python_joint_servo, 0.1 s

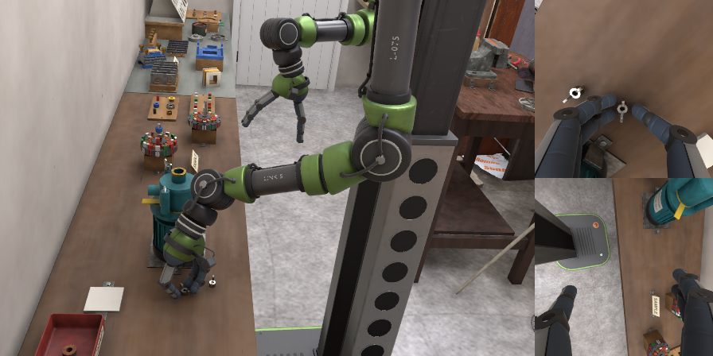R joints -23 -50 141 16 -110 25, 151 -162 1040, 28 11 -95, 96 -4 28, 126, tips 0 -75 146, 12 74 147, -12 74 147. L joints -21 -13 81 -43 -52 -101, 375 167 817, 0 0 -100, 82 58 0, 21, tips 0 20 145, 12 -19 147, -12 -19 146. Torso joints 835. Base. Camera 388 1026 1607, -17 -85 -51, -99 14 9
right.servo_j([-0.394, -0.865, 2.453, 0.276, -1.917, 0.431])
right.gripper.move(0.126)
right.move_thumb(0.000, -0.075, 0.146)
right.move_index(0.012, 0.074, 0.147)
right.move_middle(-0.012, 0.074, 0.147)
left.servo_j([-0.374, -0.230, 1.418, -0.745, -0.908, -1.762])
left.gripper.move(0.021)
left.move_thumb(0.000, 0.020, 0.145)
left.move_index(0.012, -0.019, 0.147)
left.move_middle(-0.012, -0.019, 0.146)
torso.move(0.835)
base.move(0.000, 0.000, 0.000)

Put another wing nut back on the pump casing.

left.gripper.move(0.016)
left.move_thumb(0.000, 0.016, 0.145)
left.move_index(0.012, -0.015, 0.147)
left.move_middle(-0.012, -0.015, 0.146)
